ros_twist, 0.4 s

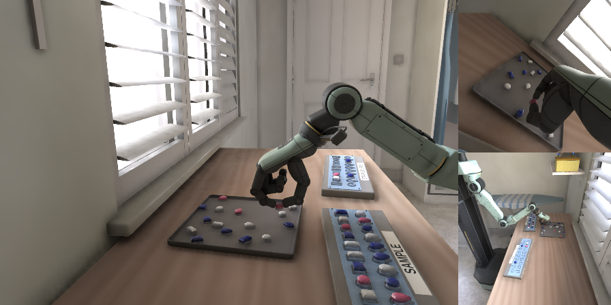R 654 136 47, 1 0 -100, 99 11 1, 3, tips 22 39 128, 25 69 131, 8 53 80, -13 50 71. Base. Camera 534 831 333, 31 -93 -22, -95 -31 -3

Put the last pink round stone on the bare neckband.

twist: {linear: {x: -0.048, y: -0.212, z: 0.011}, angular: {x: 0.01, y: 0.01, z: 0.05}}
gripper: {position: 0.000}
thumb: {thumb_x: 0.000, thumb_y: 0.000, thumb_z: 0.000}
index: {index_x: 0.000, index_y: 0.000, index_z: 0.000}
middle: {middle_x: 0.000, middle_y: 0.000, middle_z: 0.000}
ring: {ring_x: 0.000, ring_y: 0.000, ring_z: 0.000}
cmd_vel: {linear: {x: 0.000, y: 0.000}, angular: {z: 0.000}}
